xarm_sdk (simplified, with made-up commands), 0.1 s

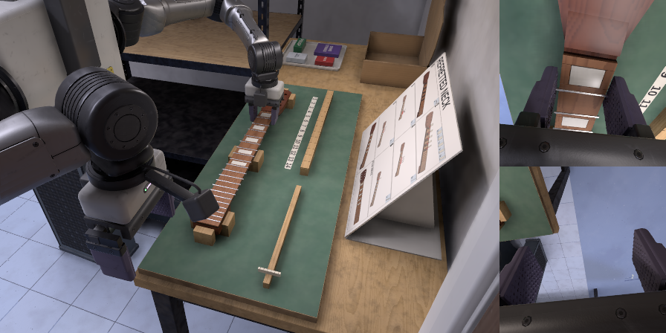R 380 -301 274, 0 0 -100, 0 -100 0, 94. L 368 341 69, 0 0 -100, 100 -3 0, 49. Base. Camera 606 -572 638, -23 75 -62, 96 29 -1
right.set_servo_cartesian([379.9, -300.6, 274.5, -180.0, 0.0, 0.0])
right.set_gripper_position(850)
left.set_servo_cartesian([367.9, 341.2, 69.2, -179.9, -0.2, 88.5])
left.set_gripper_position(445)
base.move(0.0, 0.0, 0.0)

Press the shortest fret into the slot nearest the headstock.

right.set_servo_cartesian([380.2, -300.5, 274.3, -180.0, 0.0, 0.0])
left.set_servo_cartesian([368.1, 341.9, 69.5, -180.0, -0.2, 88.6])
left.set_gripper_position(581)
base.move(0.0, -0.2, 0.0)
